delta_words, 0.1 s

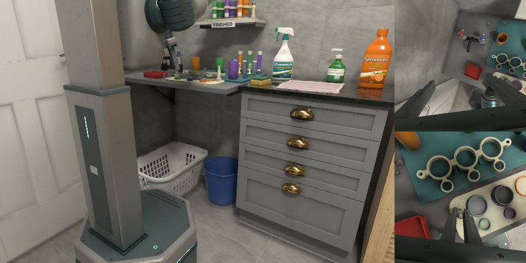R -118 157 1477, 25 96 11, 40 0 -92, 15. L -229 -241 1576, -21 95 24, 95 25 -16, 128. Base. Camera 1093, 0 35 94, 100 1 0

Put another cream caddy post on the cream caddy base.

R left 1 down 9 tipaway 0 close 4 L right 0 B500500500
